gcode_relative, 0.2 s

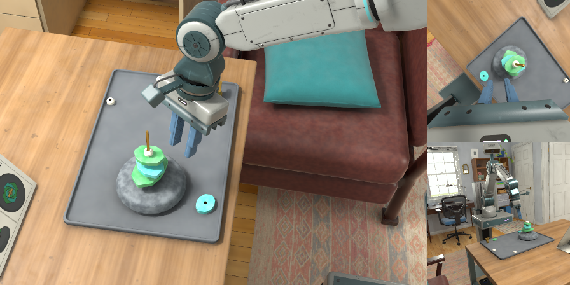R 642 -11 1018, 11 16 -98, 84 -54 1, 25. Camera 526 542 1747, 7 -61 -79, -98 -17 4

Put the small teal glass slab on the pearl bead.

G91 G1 X-29.4 Y6.4 Z-25.3 A2.9 B-1.7 C-2.4 S40.1
